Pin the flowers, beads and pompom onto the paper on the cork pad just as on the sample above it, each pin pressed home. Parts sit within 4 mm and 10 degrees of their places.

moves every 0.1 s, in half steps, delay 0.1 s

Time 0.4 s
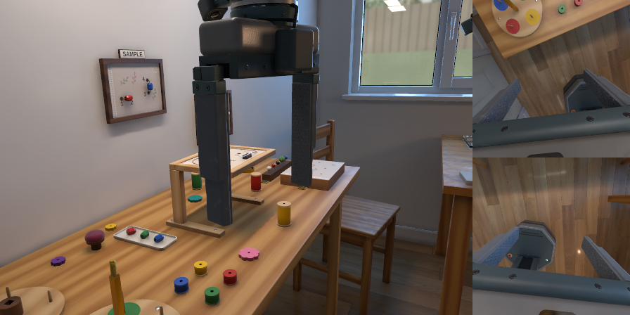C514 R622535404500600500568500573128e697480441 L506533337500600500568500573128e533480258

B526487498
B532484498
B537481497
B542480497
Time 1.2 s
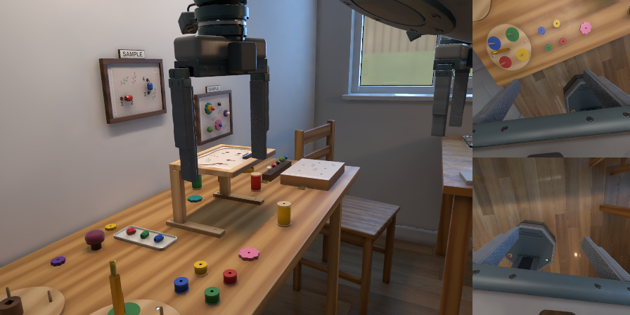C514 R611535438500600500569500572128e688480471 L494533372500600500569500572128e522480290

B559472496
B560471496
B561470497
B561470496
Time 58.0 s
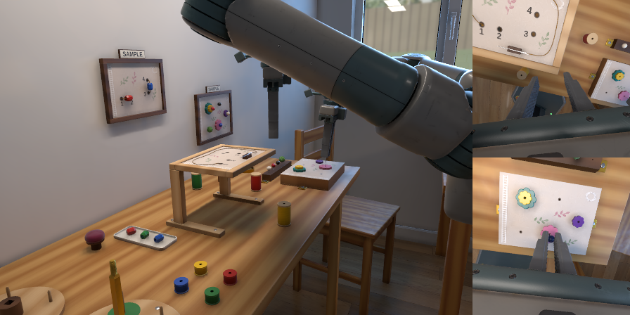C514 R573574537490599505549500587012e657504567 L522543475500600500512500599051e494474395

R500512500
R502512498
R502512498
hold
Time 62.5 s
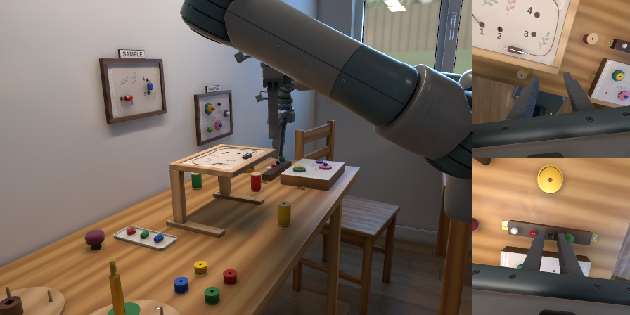C514 R534578555491599505549500587025e625509558 L522543475500600500512500599051e494474395

R502532500
R502522500
hold
hold
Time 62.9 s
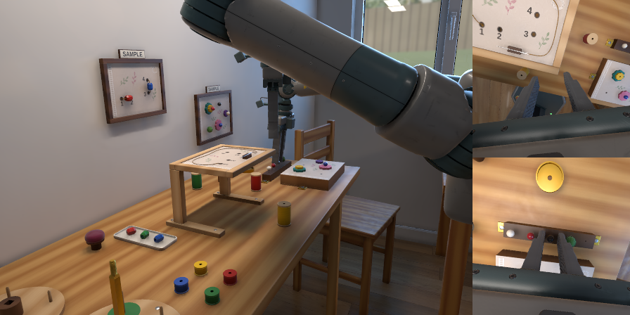C514 R534583555491599505549500587025e625512558 L522543475500600500512500599051e494474395

hold
R502500498500500500475
hold
hold
R502498500
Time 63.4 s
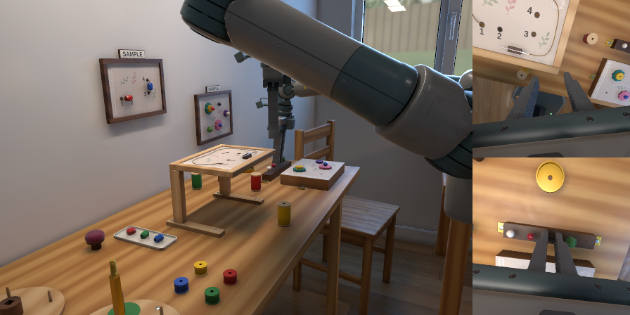C514 R534584555491599505549500587013e625512558 L522543475500600500512500599051e494474395

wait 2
R502478500
R504458500
R508438501
R514432501
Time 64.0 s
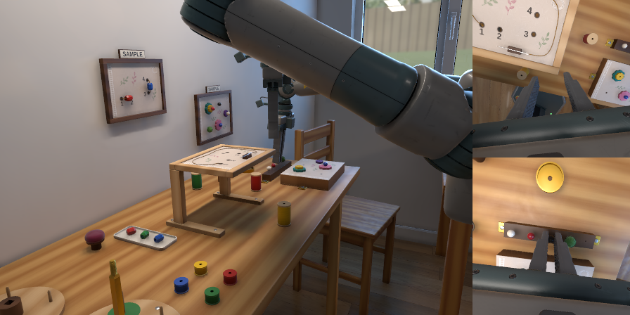C514 R534582555491599505549500587012e625511558 L522543475500600500512500599051e494474395

R526444502
R534460504
R530478504
hold
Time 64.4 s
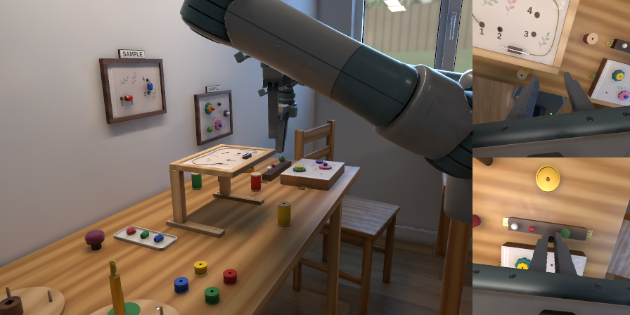C514 R537573556491599505549500587012e628507559 L522543475500600500512500599051e494474395

hold
hold
hold
R523498490
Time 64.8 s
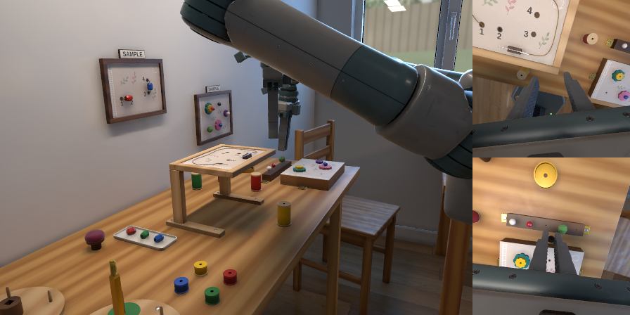C514 R539572556491599505549500587012e630506560 L522543475500600500512500599051e494474395

R549496480
R580496468e566490523
R595498461
R588508464
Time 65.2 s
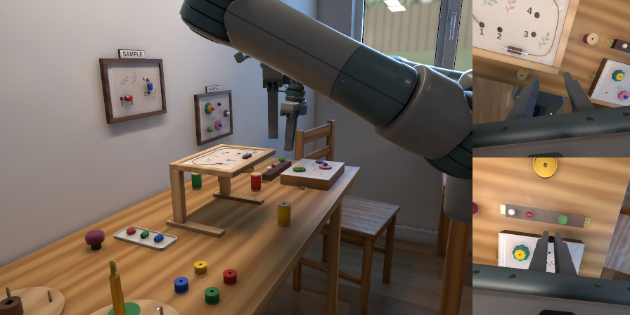C514 R546571553490599506549500587012e635505562 L522543475500600500512500599051e494474395

R566520471
R537520483
hold
hold
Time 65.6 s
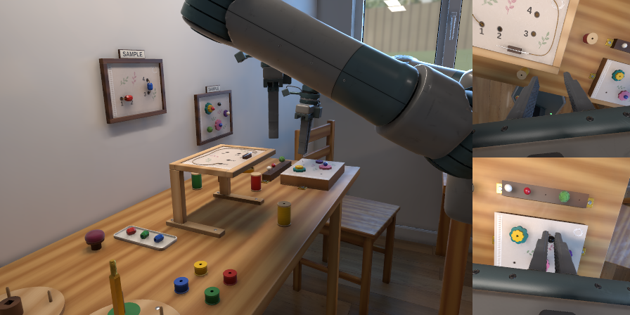C514 R556574549490599505549500587012e645505565 L522543475500600500512500599051e494474395

R504500498
hold
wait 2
R502500498
R502504498
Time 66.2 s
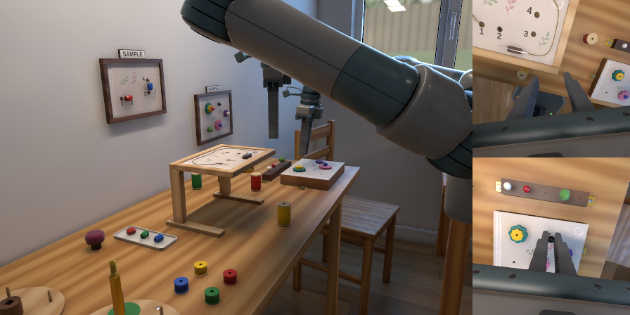C514 R556574549491599505549500587012e646506565 L522543475500600500512500599051e494474395

R502508498
R502510498
R502512498
R502512498
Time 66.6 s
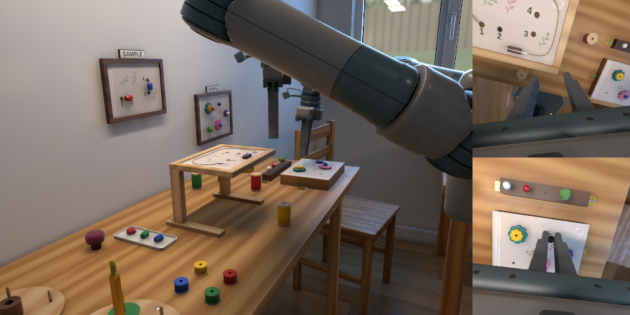C514 R556576549491599505549500587012e646506565 L522543475500600500512500599051e494474395

hold
hold
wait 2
R500508498
R500518498
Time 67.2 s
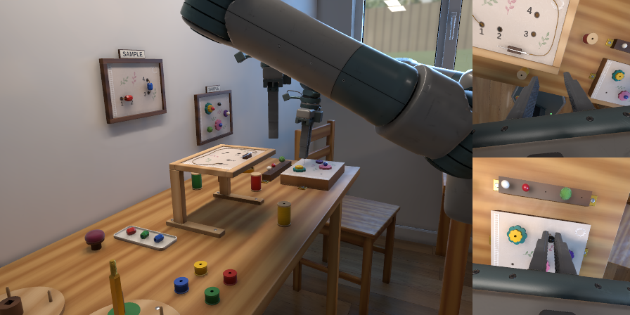C514 R557577549491599505549500587012e646507565 L522543475500600500512500599051e494474395

R500526496
R500530496
R500534496
R500534496
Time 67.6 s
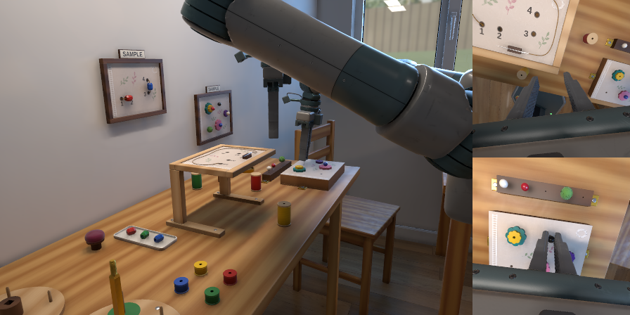C514 R556580549491599505549500587012e645509565 L522543475500600500512500599051e494474395

R500534498
hold
hold
hold
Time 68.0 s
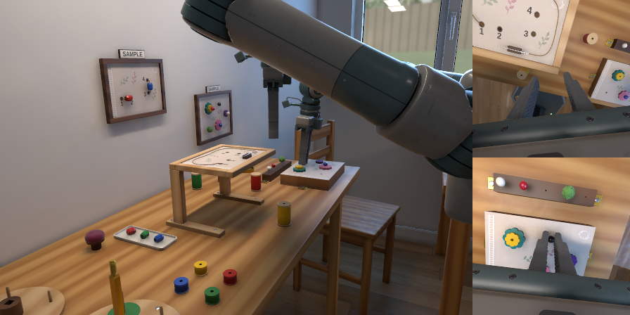C514 R556583549491599506549500587012e645511566 L522543475500600500512500599051e494474395

R502506498
R502500500500500500513
hold
hold
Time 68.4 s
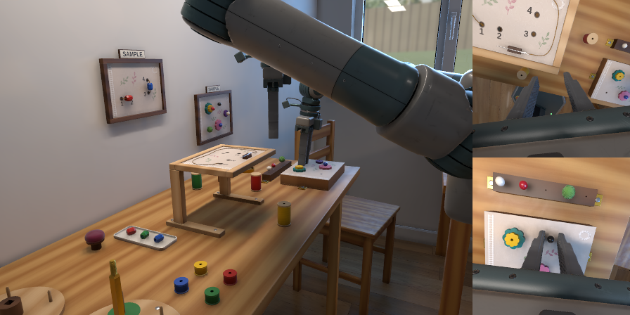C514 R556584549491599505549500587025e645511566 L522543475500600500512500599051e494474395

hold
hold
R502496498
hold
hold
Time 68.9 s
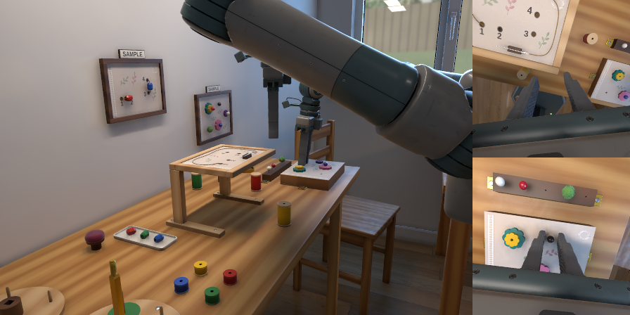C514 R556583549491599506549500587025e645511566 L522543475500600500512500599051e494474395

R498474498
R488452497
R451446493
R411458490e415480468
R379478487e382490454
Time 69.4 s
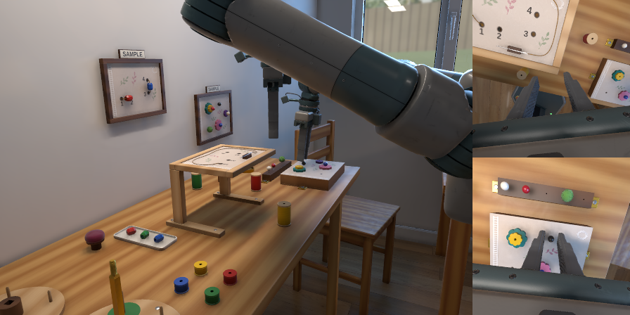C514 R554578549491599506549500587025e643508565 L522543475500600500512500599051e494474395

R367490488
R387504488
R417512490
R453512493
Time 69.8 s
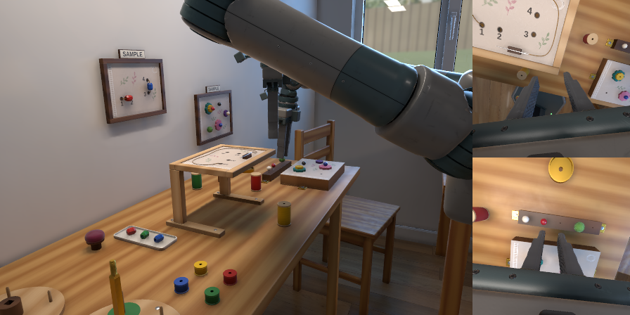C514 R538576547491599505549500587025e625507557 L522543475500600500512500599051e494474395

hold
hold
hold
hold
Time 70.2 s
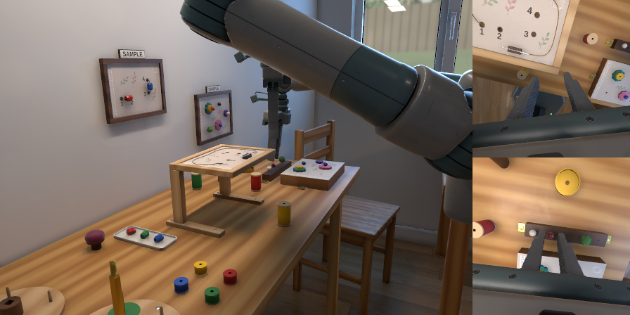C514 R529578546491599505549500587025e620508555 L522543475500600500512500599051e494474395

R500512500
R500524500498500502500
R502534500
R502534500
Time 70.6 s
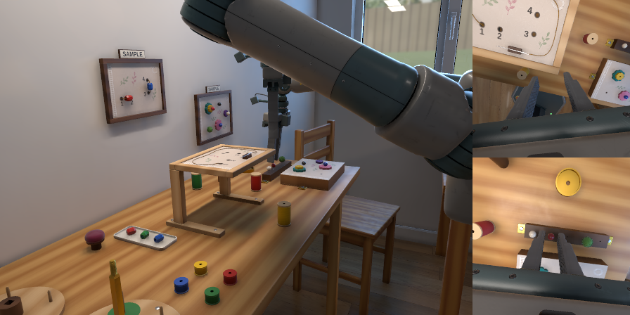C514 R529579546491599505549500587025e620509555 L522543475500600500512500599051e494474395

R504524500
hold
hold
hold
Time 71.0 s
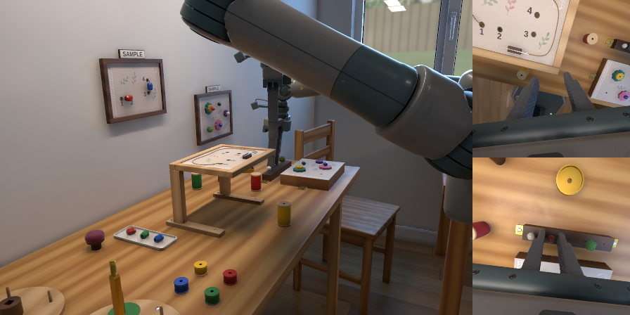C514 R529584546490599505549501587025e620512555 L522543475500600500512500599051e494474395

R502498500500500500475
hold
hold
hold
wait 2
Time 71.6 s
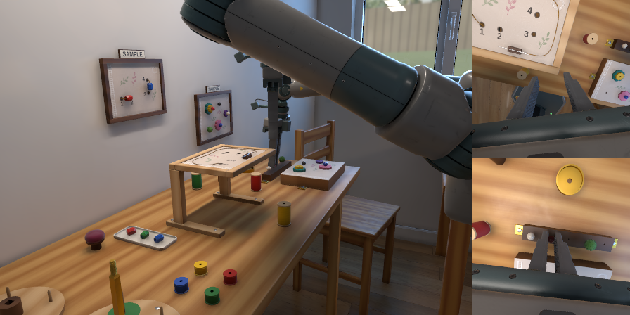C514 R529584546490599505549501587012e620512555 L522543475500600500512500599051e494474395

R502480500
R502460498
R504440496
R507432489
R513444481
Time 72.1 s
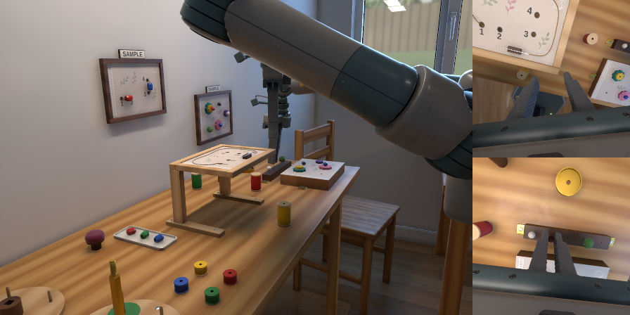C514 R529581546490599505549501587012e620510555 L522543475500600500512500599051e494474395

R516458473
R514478477
hold
hold
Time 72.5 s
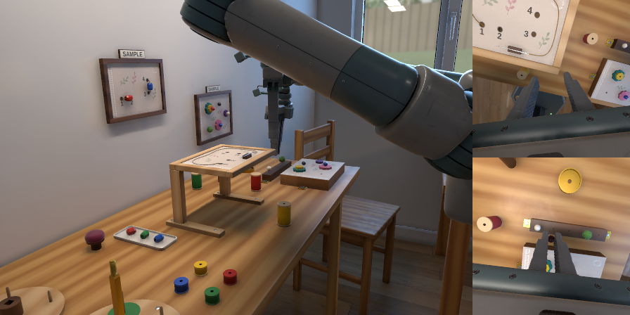C514 R531572543490599505549501587012e621506555 L522543475500600500512500599051e494474395

hold
hold
R525492486
R550486472
R581476454e554476522
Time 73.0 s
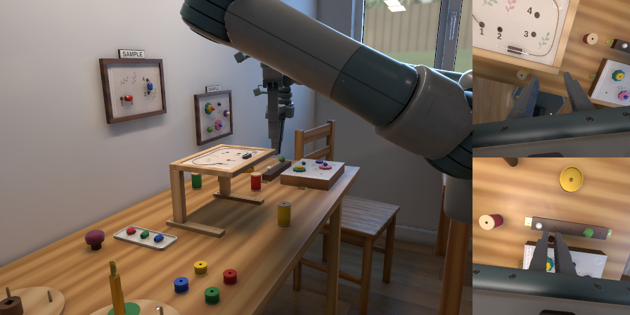C514 R531572542490599505549501587012e622505555 L522543475500600500512500599051e494474395

R598474443e566474525
R592488447500498498500e558482522
R573506459
R544514475
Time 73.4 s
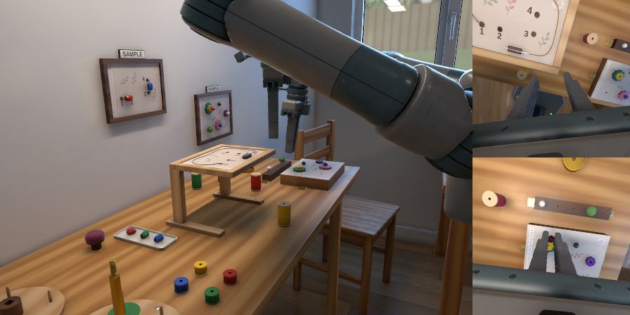C514 R542569536489599506549500587012e632501559 L522543475500600500512500599051e494474395

hold
hold
hold
hold
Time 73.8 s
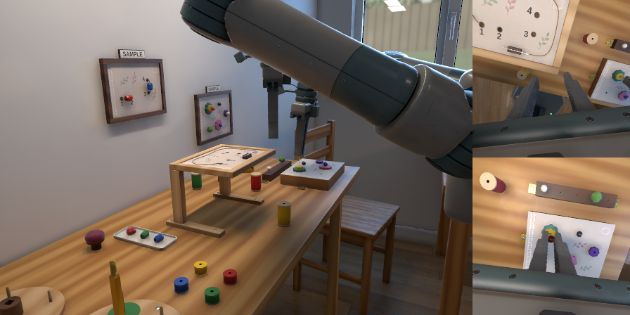C514 R549570532491599505548500587012e635502560 L522543475500600500512500599051e494474395

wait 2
R502500500
R502504500
R502506500
R502510500
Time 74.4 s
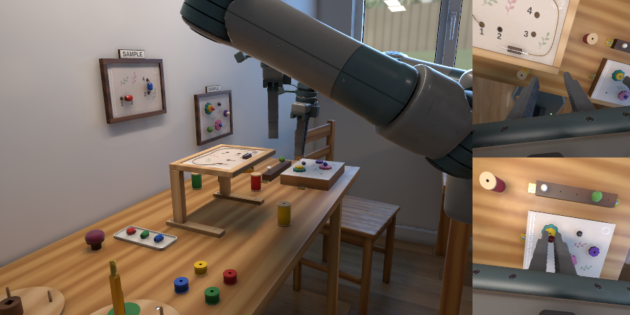C514 R550571532491599505548500587012e635502560 L522543475500600500512500599051e494474395

R502510500
R502510500
R502510500
R502510500
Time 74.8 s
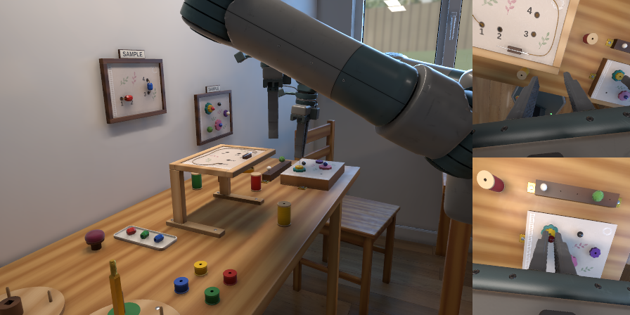C514 R550573532491599505548500587012e635503561 L522543475500600500512500599051e494474395

R502510498
R502508498
R500508498
R500508498
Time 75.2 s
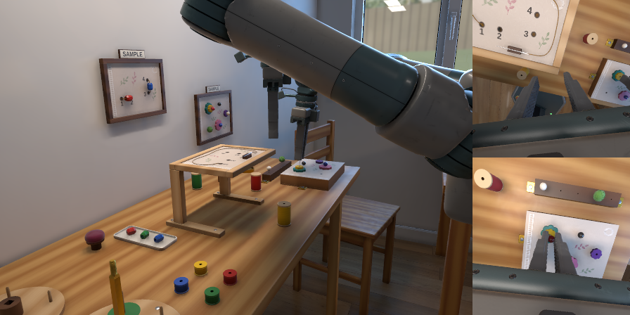C514 R550574532491599505549500587012e635504561 L522543475500600500512500599051e494474395

hold
hold
hold
hold
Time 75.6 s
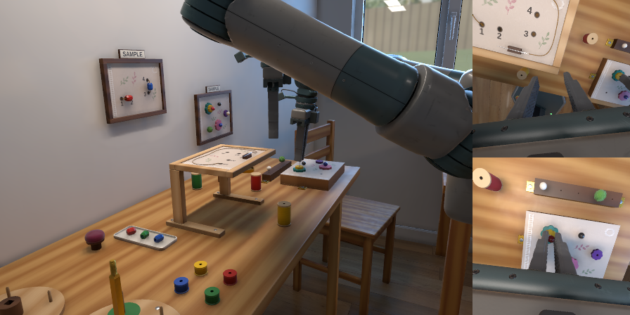C514 R550575532491599505548500587012e634505561 L522543475500600500512500599051e494474395

R502510498
R500520498
R500530496
R500532496
R500530496
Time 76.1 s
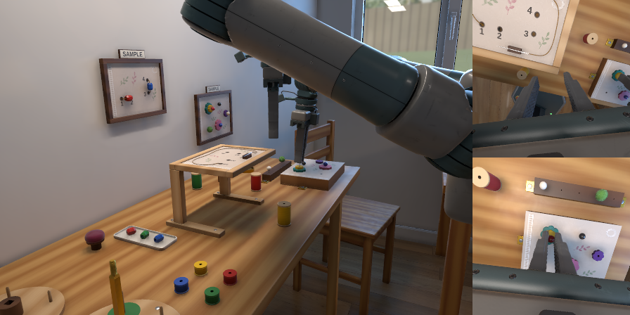C514 R550577532491599505549500587012e634505561 L522543475500600500512500599051e494474395

hold
hold
hold
R502506498
R502500498498500500513
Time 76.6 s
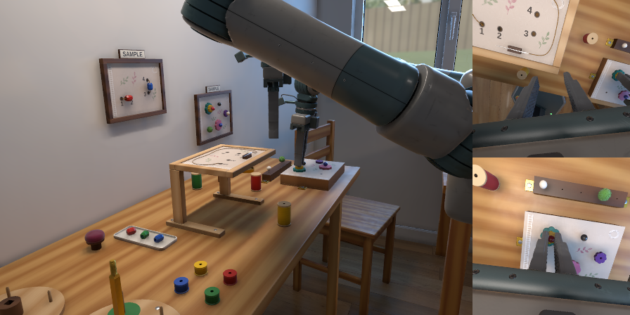C514 R549579532491599506548499587012e634507561 L523543475500600500512500599051e494474395

hold
R502498500
hold
hold
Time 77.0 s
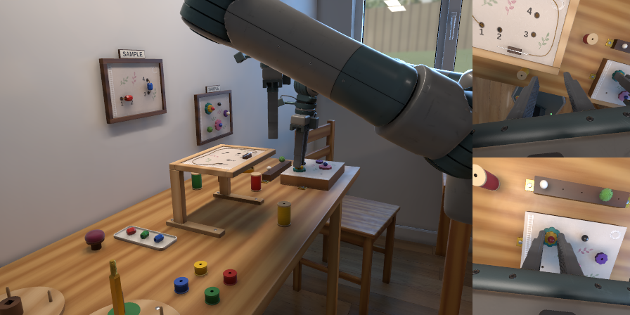C514 R549580532491599505548500588025e634507561 L522543475500600500512500599051e494474395

hold
hold
R498474500
R490454501
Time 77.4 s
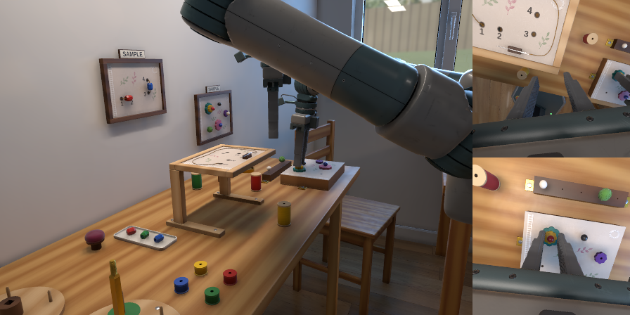C514 R549579532491599505548500587025e634507561 L522543475500600500512500599051e494474395

R455450509
R417464518e431488467
R385492524e404502455
R376512527
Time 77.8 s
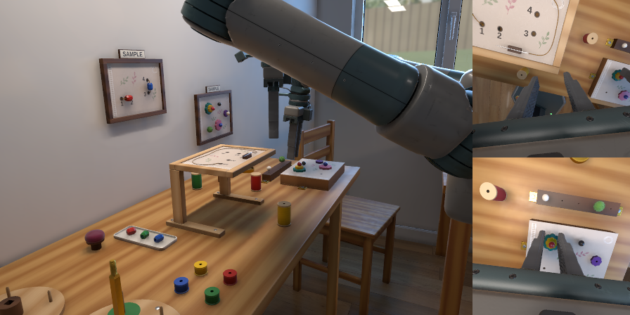C514 R542573533491599505548500587025e630504559 L523543475500600500512500599051e494474395

R395526522
R423530516502502502500
R457522509
hold
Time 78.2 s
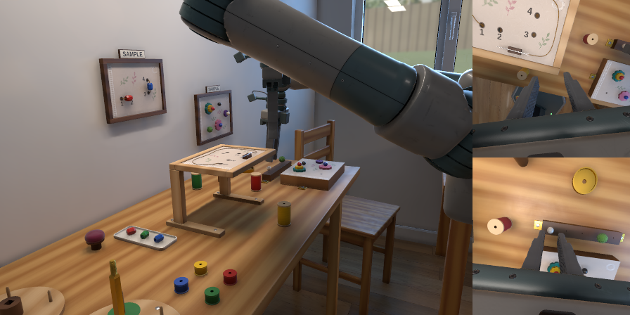C514 R527576537492600504549500587025e616507552 L522543475500600500512500599051e494474395

hold
hold
hold
R502512500
R502524500
